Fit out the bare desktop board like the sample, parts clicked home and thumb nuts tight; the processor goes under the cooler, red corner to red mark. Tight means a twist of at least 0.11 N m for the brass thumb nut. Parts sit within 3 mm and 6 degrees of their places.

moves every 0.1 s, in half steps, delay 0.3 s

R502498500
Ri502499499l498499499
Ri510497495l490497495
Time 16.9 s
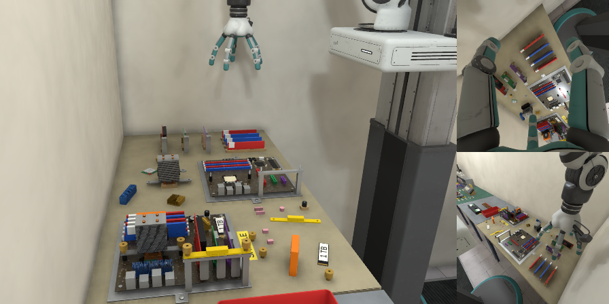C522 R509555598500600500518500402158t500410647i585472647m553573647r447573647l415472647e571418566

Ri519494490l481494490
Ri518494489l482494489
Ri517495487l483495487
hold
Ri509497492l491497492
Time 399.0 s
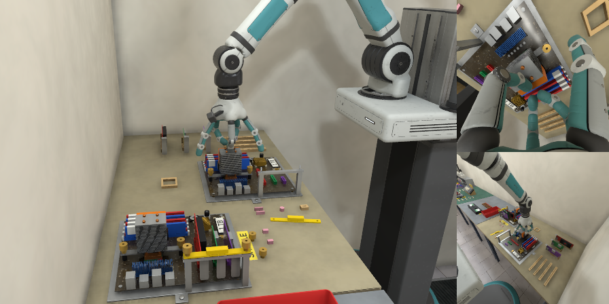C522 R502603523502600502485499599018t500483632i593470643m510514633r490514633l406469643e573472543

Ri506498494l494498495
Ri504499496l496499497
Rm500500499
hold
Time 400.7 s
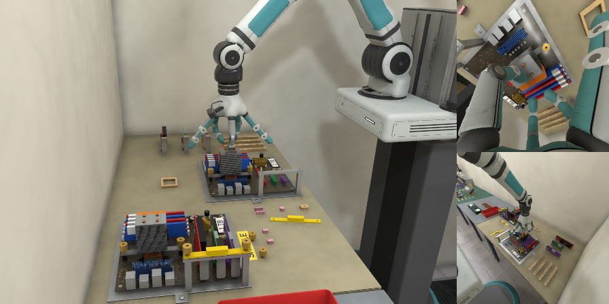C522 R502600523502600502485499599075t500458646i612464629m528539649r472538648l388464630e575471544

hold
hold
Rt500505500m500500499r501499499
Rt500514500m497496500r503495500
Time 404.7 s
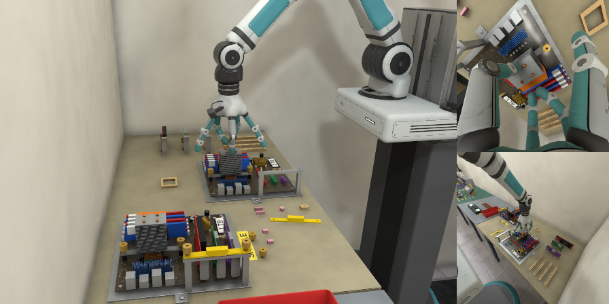C522 R502600523502600501485499599034t500453646i593470643m508511642r491512642l406469643e575471544

Ri498501501
Rl502501501
Rl502501501
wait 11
R500494506
R500480506e500484500
R500464506e500466500
R500456504t500508498m498497499r502497499e500458500
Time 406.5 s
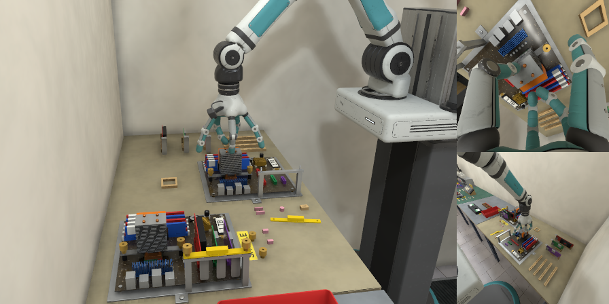C522 R502600523502600501485499599034t500453646i590471645m508511642r491512642l410471645e575471544

R502460502t500495503i518494489m505507505r495506505l482494489e498460498
R502470502t500497503i523492484m505507505r496506505l477492484e498470498
Rt500501503i519494486e498486500
Rt500507501
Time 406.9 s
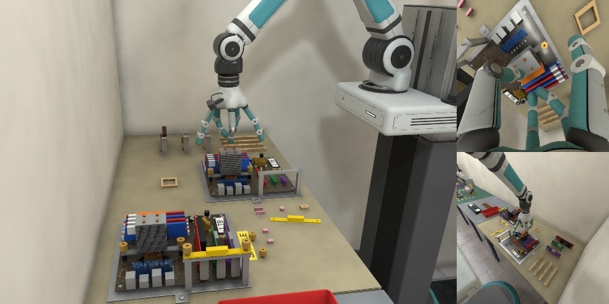C522 R502593524502600501485499599024t500466643i590471645m507510641r492511642l410471645e575462544

Rt500510500
Rt500511500
Rt500502500m500499500r500499500
R500496502t500505498i499500501m497495498r503496498l502501502
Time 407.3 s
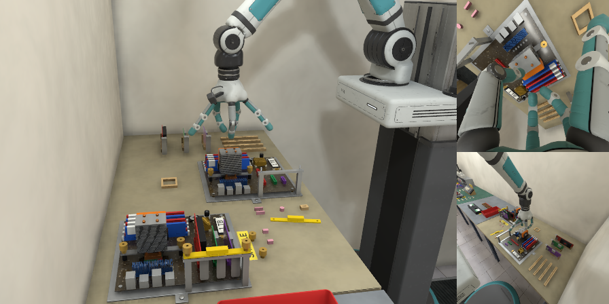C522 R502591524502600502485499599034t500467647i612464630m512517646r488517647l388464630e575461544

R490490512498494500500t500502500i500500499m501500500r500501500l499500500
R477482529498488500500t500504500
R458482552496476500500t500499500i501500499m500501500r499501500
R441486570492464500500t500505497i501500499m497496498r503496498l503501503
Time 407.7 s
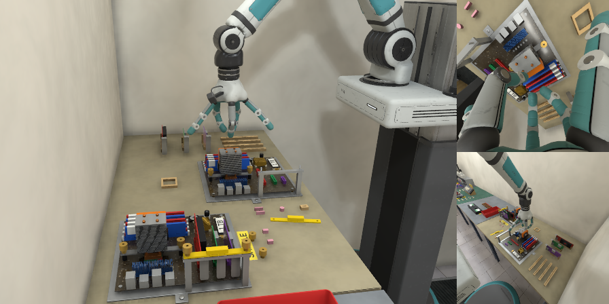C522 R502590524502600501484499599025t500475646i612463630m511515645r489515646l388464630e575461545

R429492583490452500500t500500501i503499497m500501500r499500500l501500500
R423494589490444502500t500504499i502499498m499498499r501498499l501500501
R421496591490436502500t500507497i499500500m497496497r503495497l504501503
R421498591488432504500t500500501i504499496m501502501r499502501l499500499
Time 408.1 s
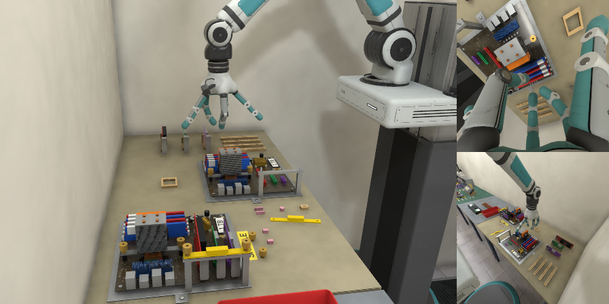C522 R491587536502600497463503593023t500479645i609465633m511515645r489515645l388464630e569464551

R423500591486430507500i504499496
R423500591486428509500i503499498
R423504589486430511500i502499498
R423510587488434512500i504499496m501501501
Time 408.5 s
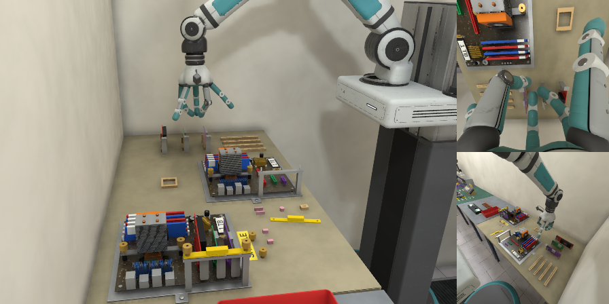C522 R473587556503599489424509564020t500481645i608465634m510514645r490514645l390464631e557474561

R429522581490442512500
R437530572490450510500i503499497
R450544558492458508500
R462558543494466508500
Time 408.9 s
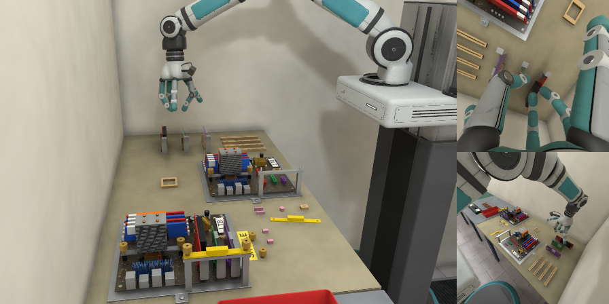C522 R456588575504598481402507516026t500479647i611464631m512517646r488517646l388464629e545492572

R477558525496476508500
R490550510498488506500
R498532502498496504500
hold
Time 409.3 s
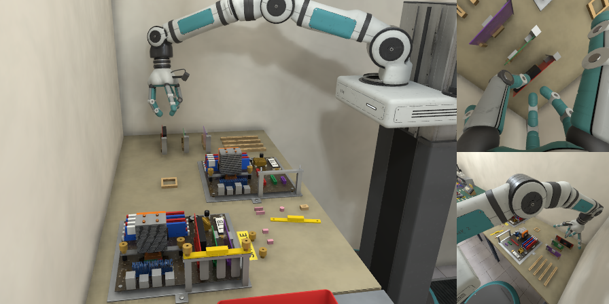C522 R445600587505597477401502486027t500479647i613463629m513518647r488517646l388464629e538514578

hold
hold
hold
hold
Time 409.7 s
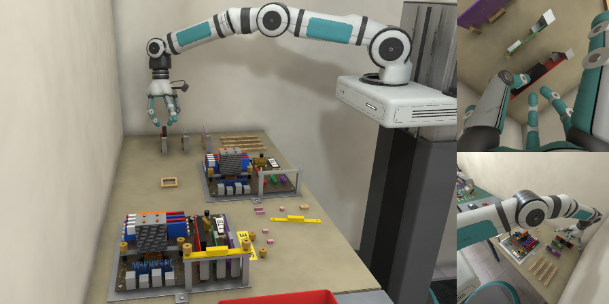C522 R444606587504597475402500483027t500479647i613463629m513518647r488517646l388464629e537517579

hold
R504498498
hold
R502496498
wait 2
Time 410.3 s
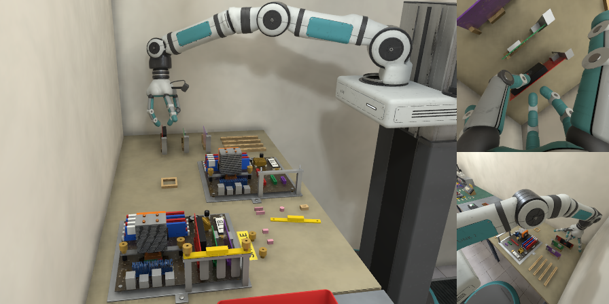C522 R445606587504597476401500483027t500479647i613463629m513518647r488517646l388464629e538517579

R504500500
R502510502502500500500
R500520504
R500524504
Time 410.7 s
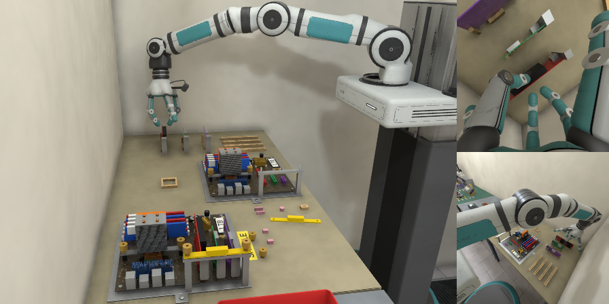C522 R444606587504597476401500483027t500479647i613463629m513518647r488517646l388464629e538517579

R500522504
R500518502500502500500
R502516500
R502506500500500500500
